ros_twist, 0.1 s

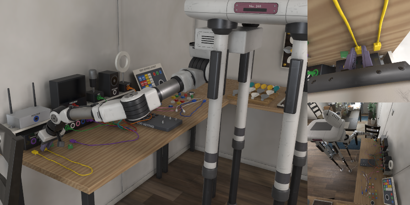R 825 384 16, 57 -3 -82, 4 100 0, 16. Base. Camera -345 1243 665, 53 -79 -30, -83 -56 1

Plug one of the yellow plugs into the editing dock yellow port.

twist: {linear: {x: 0.000, y: 0.000, z: 0.000}, angular: {x: 0.00, y: 0.00, z: 0.00}}
gripper: {position: 0.000}
cmd_vel: {linear: {x: 0.000, y: 0.000}, angular: {z: 0.00}}
